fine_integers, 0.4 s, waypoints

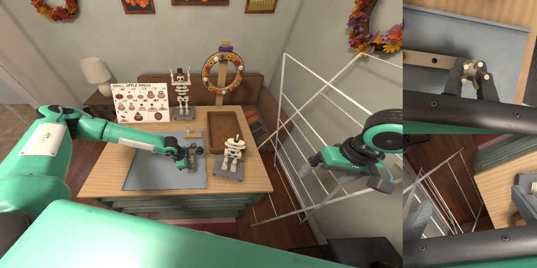R 389 -324 345, 0 0 -100, 0 100 0, 110. L 495 141 72, 10 -41 -91, -98 -22 -1, 17. Base. Head 11 47. Camera 133 14 747, 67 13 -73, 19 -98 0
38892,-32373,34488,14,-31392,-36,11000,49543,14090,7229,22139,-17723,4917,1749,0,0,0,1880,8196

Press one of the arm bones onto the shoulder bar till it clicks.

38886,-32380,34474,12,-31407,-32,11000,49544,14088,7162,22214,-17576,4876,3749,13,2,-6,1865,8197
